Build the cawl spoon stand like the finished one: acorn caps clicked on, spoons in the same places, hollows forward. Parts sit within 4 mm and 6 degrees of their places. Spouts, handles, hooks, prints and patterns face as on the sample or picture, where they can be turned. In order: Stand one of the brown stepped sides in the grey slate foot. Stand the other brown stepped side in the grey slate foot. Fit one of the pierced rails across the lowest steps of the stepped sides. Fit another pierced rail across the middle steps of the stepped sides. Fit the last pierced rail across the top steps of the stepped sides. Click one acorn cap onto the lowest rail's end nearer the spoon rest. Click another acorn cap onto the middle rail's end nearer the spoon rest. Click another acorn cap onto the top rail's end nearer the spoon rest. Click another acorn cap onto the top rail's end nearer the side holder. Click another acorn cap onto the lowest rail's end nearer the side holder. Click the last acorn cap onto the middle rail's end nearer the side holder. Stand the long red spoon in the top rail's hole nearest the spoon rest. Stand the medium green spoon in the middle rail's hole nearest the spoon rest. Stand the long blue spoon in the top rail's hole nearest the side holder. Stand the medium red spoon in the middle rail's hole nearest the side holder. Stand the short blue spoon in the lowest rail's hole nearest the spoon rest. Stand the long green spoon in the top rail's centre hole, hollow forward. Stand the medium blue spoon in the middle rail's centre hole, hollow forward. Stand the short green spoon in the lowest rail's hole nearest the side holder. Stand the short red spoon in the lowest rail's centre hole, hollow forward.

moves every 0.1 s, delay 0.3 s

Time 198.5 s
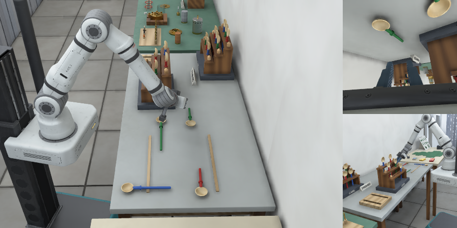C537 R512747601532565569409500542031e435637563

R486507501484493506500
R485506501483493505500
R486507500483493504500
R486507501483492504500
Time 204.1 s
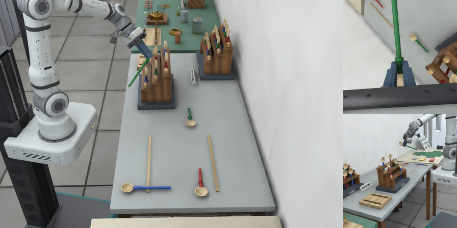C537 R478695617563572470456565562011e382619571

R498478533513504486500
R502478532513503486500
R507479532513503487500
R511479531514503487500
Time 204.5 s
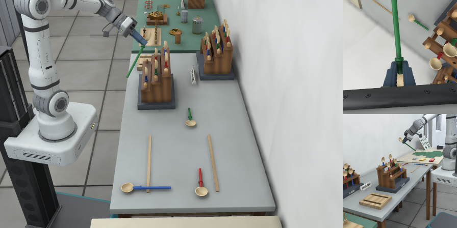C537 R473685630575561476475560576011e380619570

R515479530515502488500
R517480528515501488500
R519482527516500488500
R521483526516500489500
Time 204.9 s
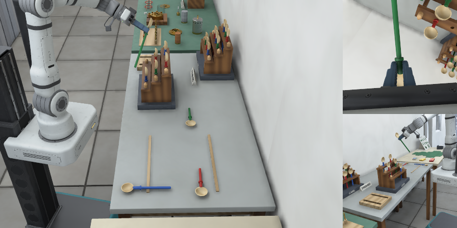C537 R476676643585550483489547587011e383620575

R522485526516500490500
R522487526516499490500
R521495526517498490500
R519504525516498491500
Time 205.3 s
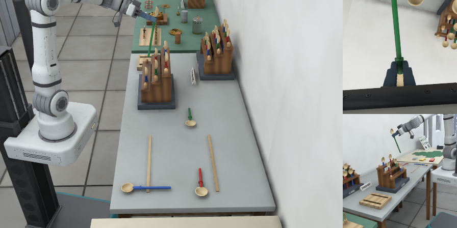C537 R485668655592538493497527596011e386620581

R516520521512499493500
R512535516507499496500
R507537509
R502529503
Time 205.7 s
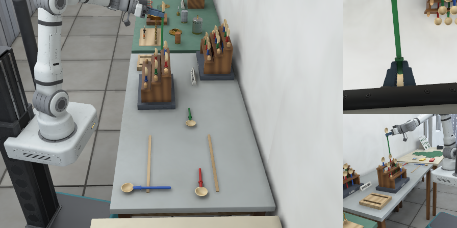C537 R493668666597526502497504600011e391622588

R500516499501500500500
hold
R500501499
hold
